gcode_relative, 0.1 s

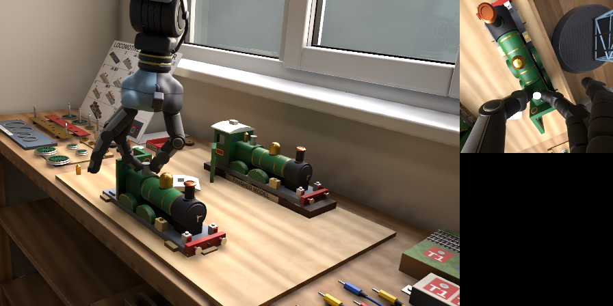R 523 37 111, -7 1 -100, -95 29 7, 11, tips 0 -17 175, 30 95 176, 0 17 178, -30 95 176. Camera 260 -745 397, 47 83 -30, 88 -47 7

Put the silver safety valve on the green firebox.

G91 G1 X0.0 Y0.0 Z-1.1 A0.0 B0.0 C0.0 S0.0
M100 (thumb) 0.0 -3.0 1.4
M100 (middle) 0.0 5.0 2.0
